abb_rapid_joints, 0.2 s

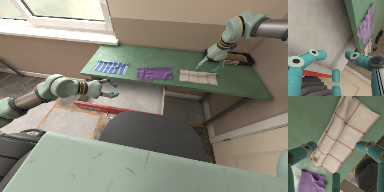R joints 112 34 -125 75 -95 76 13, 639 -280 849, 21 -1 -98, -98 0 -21, 84, tips 0 -49 147, 43 25 147, -43 25 147. L joints -2 73 -9 137 -120 53 22, 395 243 792, 49 -58 -65, 81 4 58, 41, tips 0 28 147, 25 -14 147, -25 -14 147. Torso joints 219. Base. Head 10 56. Camera 95 13 1243, 55 10 -83, 17 -98 0
T_ROB_R: MoveAbsJ [111.8,33.7,-125.2,74.6,-94.5,75.7,13.3], vmax, fine, tool0;
T_ROB_R: g_MoveTo 83.5;
T_ROB_R: Set_thumb [0.0,-49.5,147.1];
T_ROB_R: Set_index [43.3,25.1,146.7];
T_ROB_R: Set_middle [-42.9,25.2,146.7];
T_ROB_L: MoveAbsJ [-1.9,73.3,-9.3,136.8,-120.2,52.5,22.2], vmax, fine, tool0;
T_ROB_L: g_MoveTo 41.2;
T_ROB_L: Set_thumb [0.0,28.4,147.0];
T_ROB_L: Set_index [25.1,-14.5,146.5];
T_ROB_L: Set_middle [-24.6,-14.2,146.6];
Set_torso [219.5];
Set_base [0.0,0.0,0.0];
Set_head [10.0,56.0];

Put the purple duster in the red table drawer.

T_ROB_R: MoveAbsJ [111.8,33.7,-125.2,74.6,-94.5,75.7,13.2], vmax, fine, tool0;
T_ROB_R: g_MoveTo 84.1;
T_ROB_R: Set_thumb [0.0,-49.7,147.1];
T_ROB_R: Set_index [43.5,25.4,146.7];
T_ROB_R: Set_middle [-43.2,25.5,146.7];
T_ROB_L: MoveAbsJ [-1.7,73.2,-9.3,136.9,-120.2,52.6,22.2], vmax, fine, tool0;
T_ROB_L: g_MoveTo 40.8;
T_ROB_L: Set_thumb [0.0,28.2,146.8];
T_ROB_L: Set_index [24.9,-14.3,146.4];
T_ROB_L: Set_middle [-24.5,-14.0,146.7];
Set_base [-0.2,0.0,0.0];
